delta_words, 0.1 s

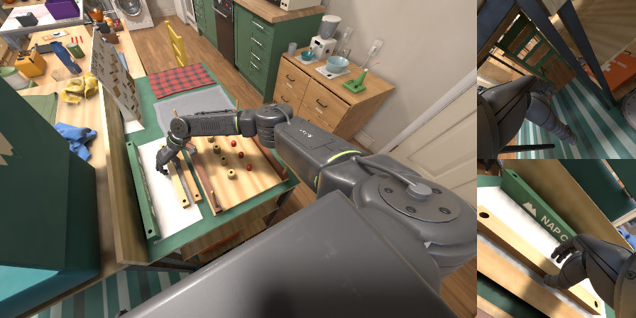R -259 570 339, -3 100 -2, -87 -4 -48, 32, tips 13 17 104, 20 62 106, 5 61 105, -9 34 55, -18 33 50. L -324 715 -142, 0 100 0, 47 0 -88, 81, tips 13 10 103, 18 -89 104, 3 -90 105, -11 -90 102, -24 -88 86. Base. Camera 1431, 0 83 56, 100 0 0

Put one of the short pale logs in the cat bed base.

R down 5 open 1t500500500i500500500m500500500l500500500 L right 0 tipaway 0 B500500500
